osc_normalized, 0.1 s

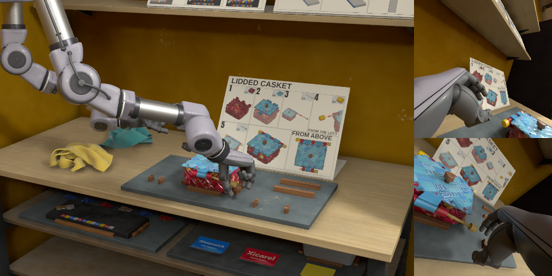R 505 -374 867, 16 -5 -99, 93 35 13, 44, tips 15 18 124, 23 77 125, 5 76 125, -11 40 66, -27 38 59. L 438 -1 946, 56 -73 -39, -81 -40 -43, 28, tips 15 -25 124, 22 -68 125, 5 -68 125, -11 -40 66, -27 -38 59. Base. Camera -119 -1644 1484, 37 87 -32, 92 -39 -1

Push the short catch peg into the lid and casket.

[-0.010, -0.002, -0.001, 0.009, -0.002, -0.031, 0.08, 0.000, 0.000, 0.000, 0.000, 0.000, 0.000, 0.000, 0.000, 0.000, 0.000, 0.000, 0.000, 0.000, 0.000, 0.000, 0.000, 0.000, 0.000, 0.000, 0.000, 0.000, 0.42, 0.000, 0.000, 0.000, 0.000, 0.000, 0.000, 0.000, 0.000, 0.000, 0.000, 0.000, 0.000, 0.000, 0.000, 0.000, 0.000, 0.000, 0.000]
